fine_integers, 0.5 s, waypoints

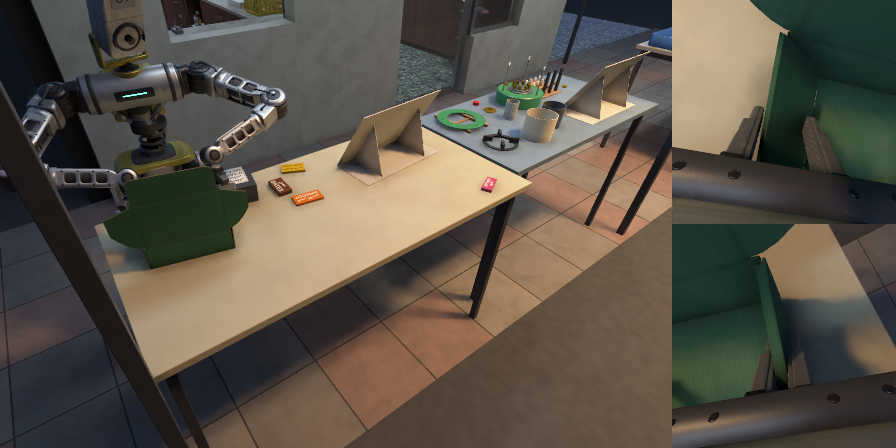R 454 -104 43, 51 -5 -86, -10 -100 0, 9. L 469 132 64, 45 -12 -89, -12 -99 7, 44. Base. Camera 1569 -20 881, -70 36 -62, 46 89 -1
45352,-10431,4285,29990,-1504,8325,897,46852,13200,6353,29592,-1614,7138,4425,0,0,0

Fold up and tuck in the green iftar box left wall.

45282,-10399,3700,30110,-1463,8055,0,47850,14595,4217,30283,-1287,7239,1414,-1,0,0
